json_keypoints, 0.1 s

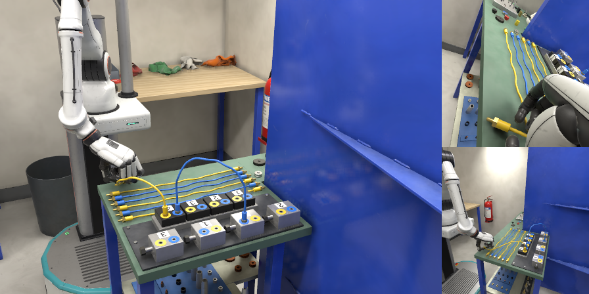R 441 -6 15, -1 2 -100, 51 86 2, 12, tips 25 43 155, 25 91 156, 9 61 106, -14 57 94, -31 55 85. Base. Camera 1834 -303 787, -82 40 -41, 43 90 2
{"arm": {"points": [441.6, -8.3, 134.5, 432.7, -19.4, 14.3, 449.1, 8.4, 14.8], "thumb": [24.5, 42.6, 154.8], "index": [24.7, 91.0, 156.3], "middle": [9.0, 61.4, 105.6], "ring": [-13.8, 57.0, 93.7], "little": [-30.6, 55.2, 84.6]}, "base": [0.0, 0.0, 0.000]}

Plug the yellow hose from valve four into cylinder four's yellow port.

{"arm": {"points": [441.3, -8.3, 133.0, 434.3, -16.4, 12.8, 446.8, 5.3, 13.2], "thumb": [24.5, 47.6, 154.8], "index": [24.7, 86.0, 156.4], "middle": [9.0, 61.6, 105.0], "ring": [-13.9, 57.1, 93.4], "little": [-30.3, 55.1, 84.6]}, "base": [0.1, -0.1, 0.000]}
